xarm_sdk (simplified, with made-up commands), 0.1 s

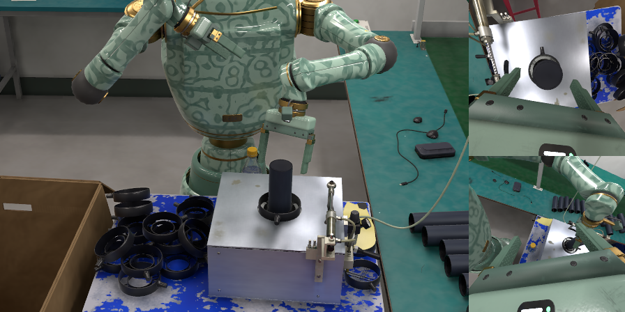R 396 -22 478, 8 79 -61, 89 22 40, 110. L 610 80 283, 29 -19 -94, -54 -84 0, 100. Camera 2119 -173 1222, -85 8 -52, 9 100 0
right.set_servo_cartesian([396.3, -21.8, 478.2, 146.5, -43.4, 128.5])
right.set_gripper_position(850)
left.set_servo_cartesian([609.7, 80.0, 282.8, -179.9, -20.3, -32.7])
left.set_gripper_position(771)

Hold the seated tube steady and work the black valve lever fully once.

right.set_servo_cartesian([403.8, -19.9, 472.8, 148.9, -43.3, 124.6])
left.set_servo_cartesian([601.6, 99.3, 319.2, -178.8, -20.0, -37.3])
